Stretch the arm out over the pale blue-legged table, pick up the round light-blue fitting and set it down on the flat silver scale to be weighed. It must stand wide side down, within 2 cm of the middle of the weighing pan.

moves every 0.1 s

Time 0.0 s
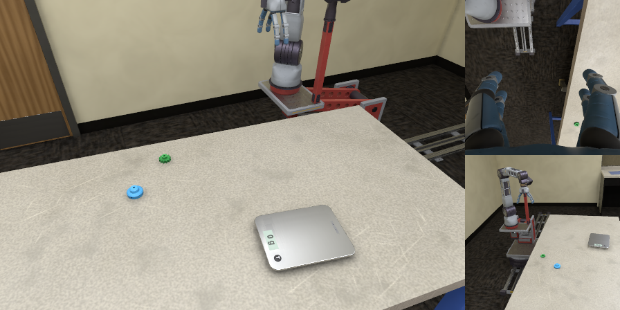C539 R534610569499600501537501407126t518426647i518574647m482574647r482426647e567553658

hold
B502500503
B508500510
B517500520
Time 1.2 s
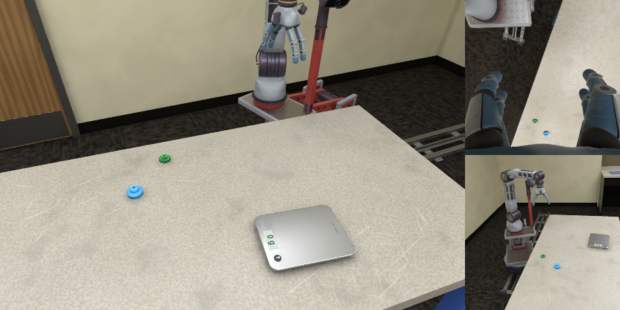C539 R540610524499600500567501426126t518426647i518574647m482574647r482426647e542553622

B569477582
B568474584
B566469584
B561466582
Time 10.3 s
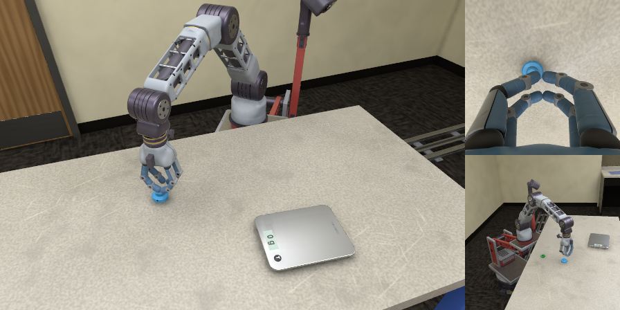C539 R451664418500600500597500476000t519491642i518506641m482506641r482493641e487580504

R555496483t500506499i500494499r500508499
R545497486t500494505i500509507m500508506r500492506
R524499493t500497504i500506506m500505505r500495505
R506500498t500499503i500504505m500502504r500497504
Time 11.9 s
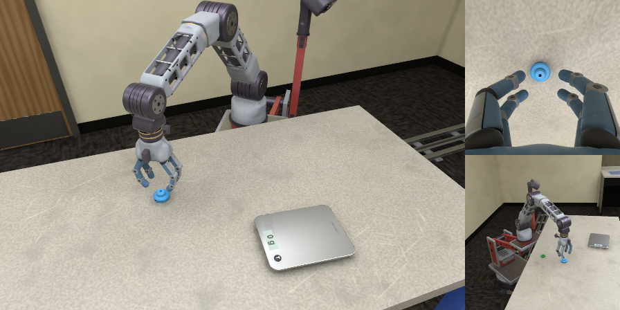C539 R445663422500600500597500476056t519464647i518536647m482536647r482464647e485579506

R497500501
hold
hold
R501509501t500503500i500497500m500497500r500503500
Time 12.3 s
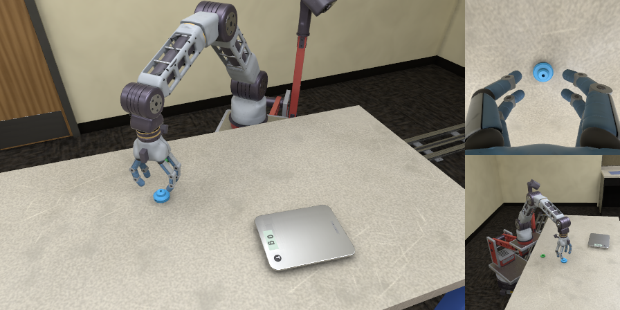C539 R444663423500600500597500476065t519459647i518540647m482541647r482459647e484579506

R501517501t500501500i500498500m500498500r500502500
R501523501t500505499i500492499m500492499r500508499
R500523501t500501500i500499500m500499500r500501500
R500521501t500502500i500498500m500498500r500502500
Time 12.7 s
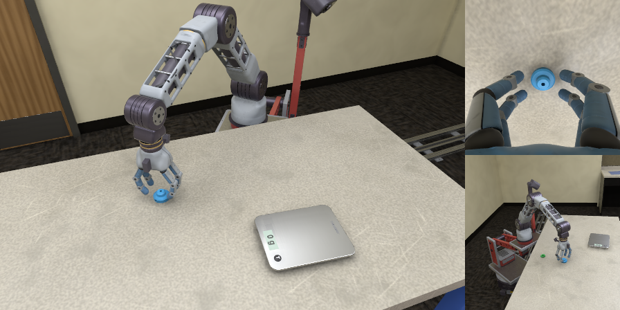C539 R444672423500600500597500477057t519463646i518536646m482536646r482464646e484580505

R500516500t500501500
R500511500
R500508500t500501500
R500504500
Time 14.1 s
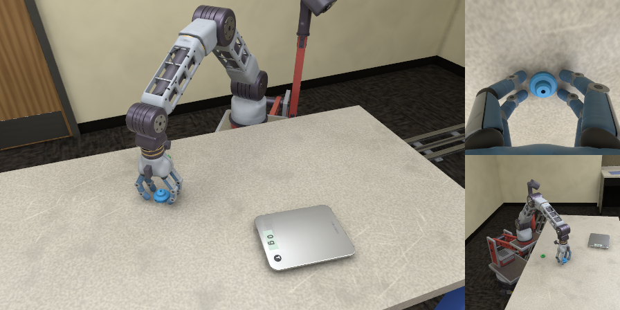C539 R444676423500600500597500476050t519468647i518534646m482533647r482466646e483581504

Rt500505500i500495500m500495500r500505500
Rt500505500m500495500
Rt500505500i500495500m500495500r500505500
Rt500505500i500495500m500495500r500504500
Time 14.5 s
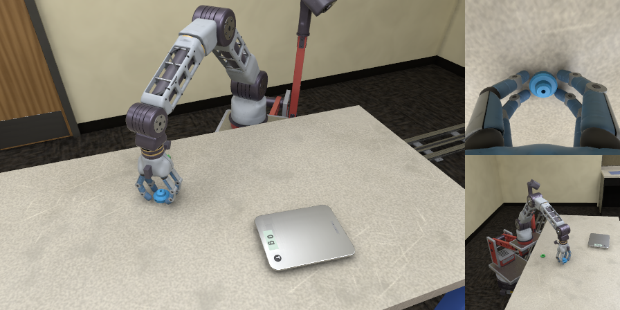C539 R444676423500600500597500477042t519472647i518531646m482528647r482471646e483581504

Rt500505500m500495500r500504500
Rt500505500i500495500m500495500r500504500
R500503500t500505500m500495500r500504500
Rt499500500i500496500m500500499r500504500
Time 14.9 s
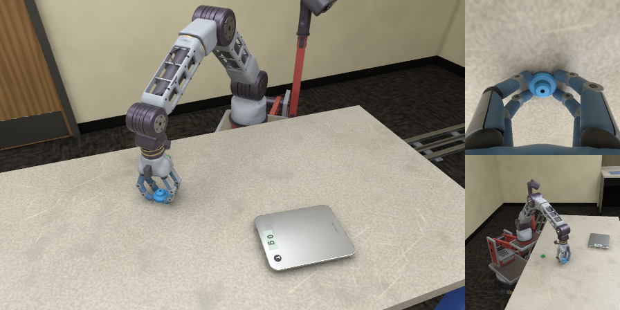C539 R444676423500600500597500477034t519476647i518526646m482525647r482475646e483581504

Rt500499500i500496500m500500499r500504500
Ri500496500r500499500
Rt500504499i500496499m500493499r500504499
Rt500510498i500489497m500486497r500512497
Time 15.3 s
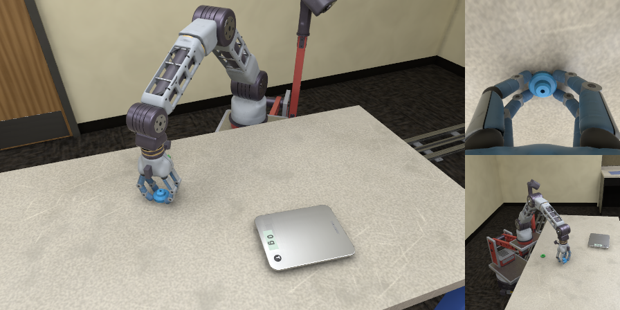C539 R444676423500600500597500477033t519475647i518524646m482525646r482475646e483581504

Rt500516495i500482494m500479494r500520493
Ri500482494r500520493
R501500500
R502495500m500481493
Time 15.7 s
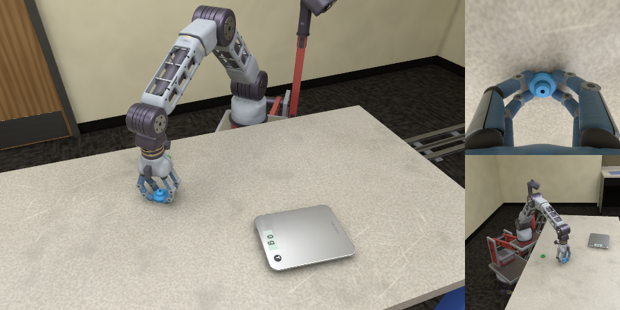C539 R444676423500600500597500477028t519478646i518522646m482523646r482477646e483581504

R505487498
R510480496
R519479494
R529480491
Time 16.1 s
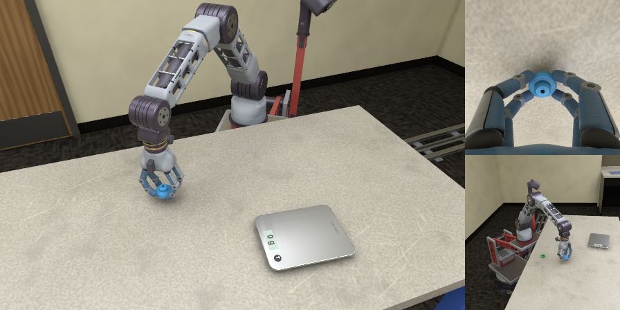C539 R448670422500600500597500476028t519478646i518522646m482523646r482477646e486579505

R538483487
R546487484
R550490483
R551493483
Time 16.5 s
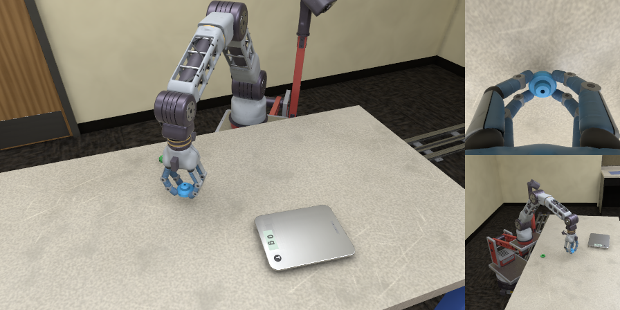C539 R466664416499600500597501476028t519478646i518522646m482523646r482477646e494578504

R550495483
R551497483
R551497482500500499500
R551498482
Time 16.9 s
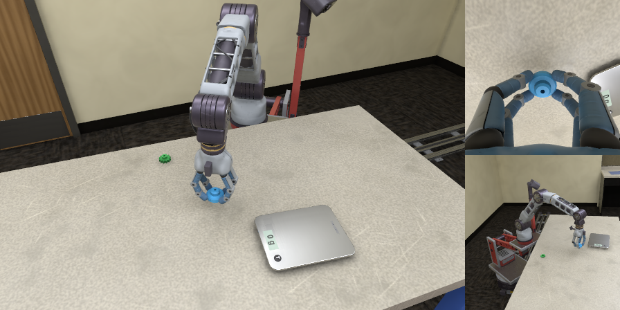C539 R487662409499600500597500476028t519478646i518522646m482523646r482477646e503579501

R550499482
R551500483
R551499483
R551500483
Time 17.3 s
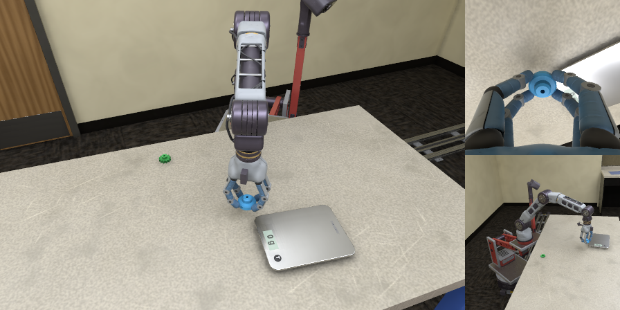C539 R509662402500600500597500476028t519478646i518522646m482523646r482477646e512583495

R551500482
R551502482
R549502483
R546503484
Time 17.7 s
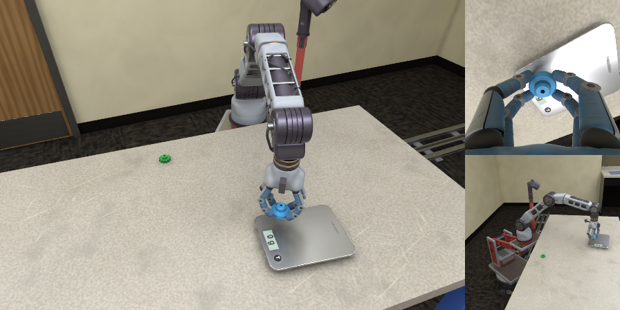C539 R530662394500600500597500476028t519478646i518522646m482523646r482477646e522590489

R541503486
R534504488
R526505491
R518508493
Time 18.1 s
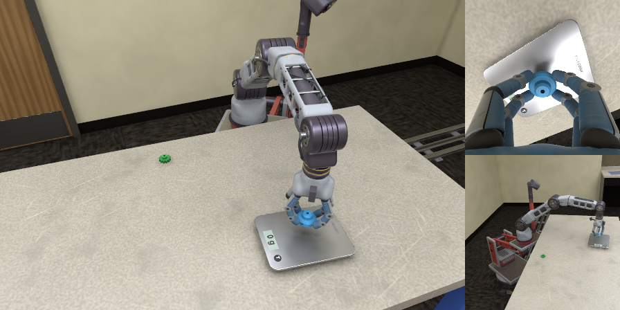C539 R543663390500600500597500476028t519478646i518522646m482523646r482477646e529598483

R511506497
hold
R501500500
hold
hold
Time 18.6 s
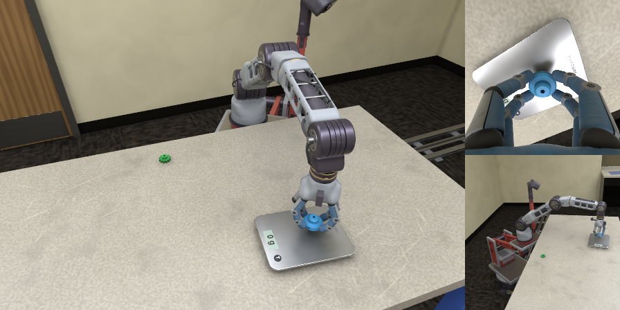C539 R547666389500600499597500476028t519478646i518522646m482523646r482477646e530600482

R498504498
R496508496
R495511495
R496510496
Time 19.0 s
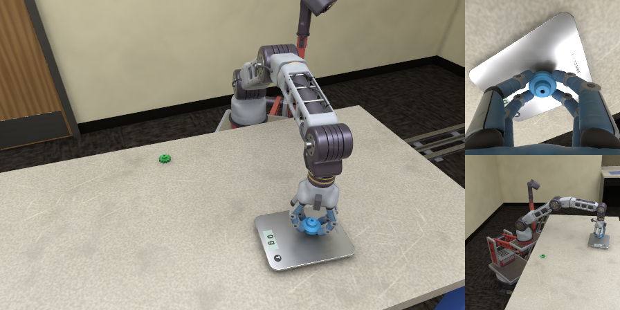C539 R546668387500600500597500476028t519478646i518522646m482523646r482477646e530601481

R498510497
R499508498
R500506499
R500504500
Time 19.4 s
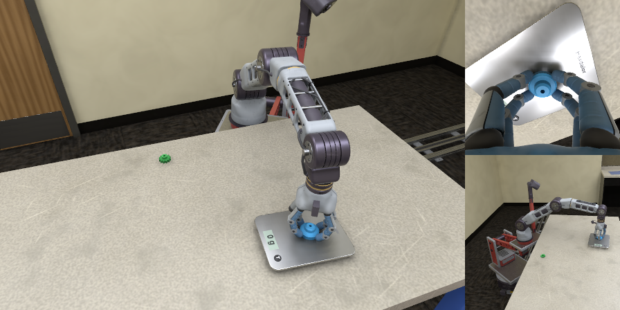C539 R545672386500600500597500476028t519478646i518522646m482523646r482477646e530603480

R500502500
hold
hold
R500500500t499507498i501491497m501490497r501510497
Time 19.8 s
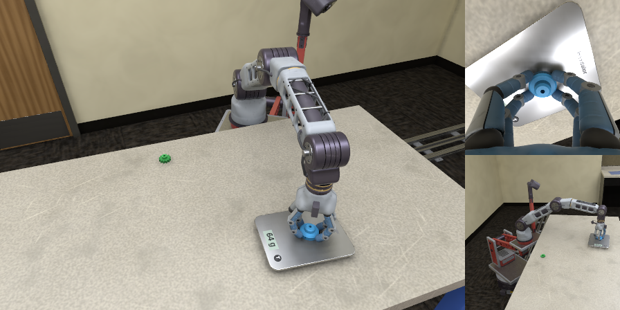C539 R545672386500600500597500476028t519478646i518522646m482523646r482477646e530603480

R500499500t499500500i500499500m500499500r500501500
Rt500499500i500501500m500501500r500499500
hold
Rt500499500i500501500m500501500r500499500
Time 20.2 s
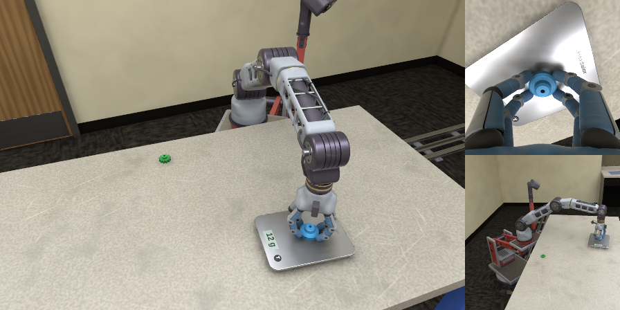C539 R545672386500600499597500476032t519476646i518524646m482525646r482476646e530603480

hold
Rt500495500i500505500m500504500r500495500
Rt500490500i500510500m500509500r500490500
R500497500t500487500i500513500m500512500r500487500
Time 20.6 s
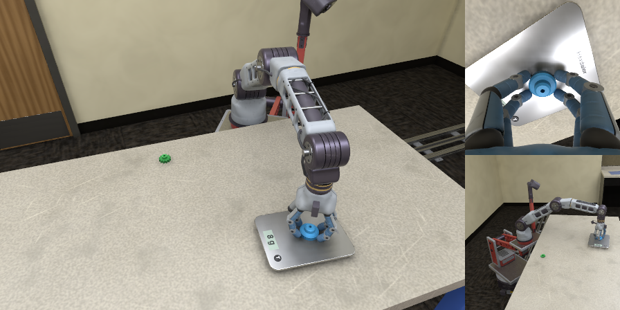C539 R545672386500600499597500476041t519472647i518529646m482528646r482471646e530602480

R500493500t500488500i500513500m500512500r500488500
R500487500t500489500i500512500m500512500r500488500
R500482500501500500500t500489500i500511500m500512500r500489500
R500474501t499489500i500511500m500512500r500488500
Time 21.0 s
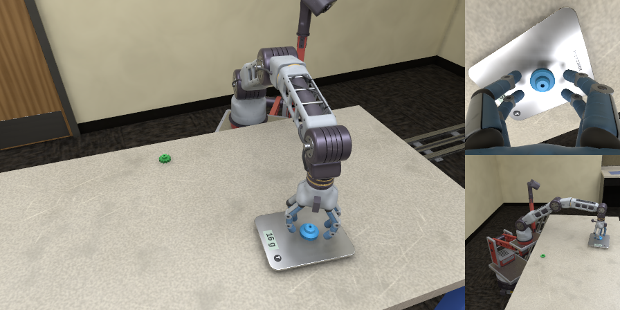C539 R545667386500600500597500476070t519457647i518543646m482543647r482457646e530603480

R499469503t499489500i500512500m500512500r500488500
R498462508t500489500i500512500m500512500r500488500
R497462513t500489500i500512500m500512500r500488500
R497467520t500487500i500512500m500512500r500488500
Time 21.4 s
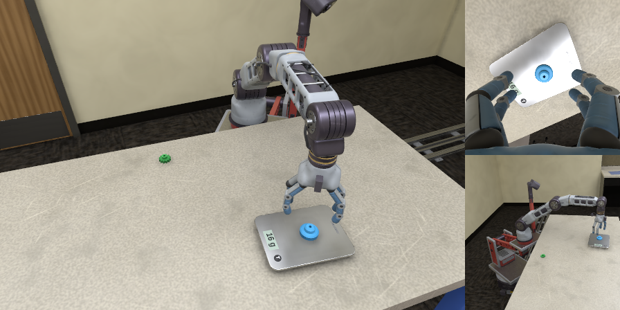C539 R545652389500600500597500476098t518443647i518557647m482557647r482443647e529599483

R496476523t500489500i500512500m500512500r500488500
R497484522t500489500i500512500m500512500r500488500
R497490517i500510500m500510500r500491500
R498496510t500495500
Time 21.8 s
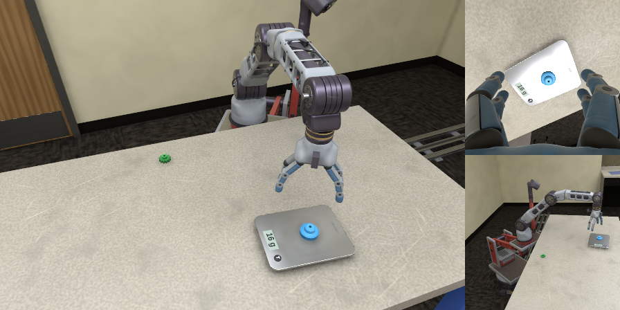C539 R543645398500600500597500476126t518429647i518572647m482572647r482428647e528588491

Rt500497500i500502500m500502500r500498500
R500500500
hold
hold
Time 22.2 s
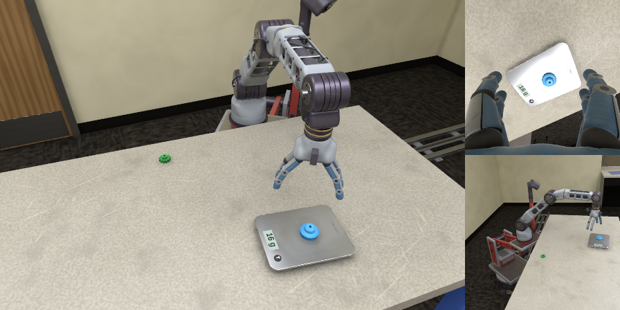C539 R543644399500600500597500476126t518426647i518574647m482574647r482426647e527587492

hold
hold
hold
hold
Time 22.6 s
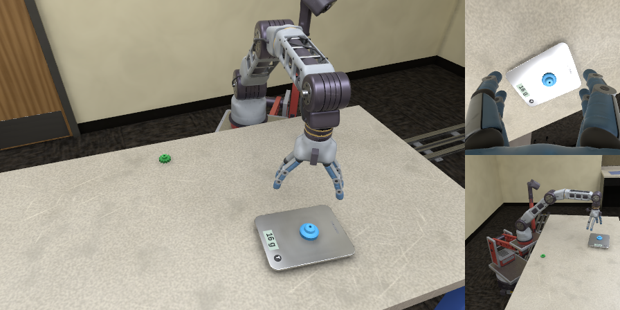C539 R543644399500600500597500476126t518426647i518574647m482574647r482426647e527587492

hold
hold
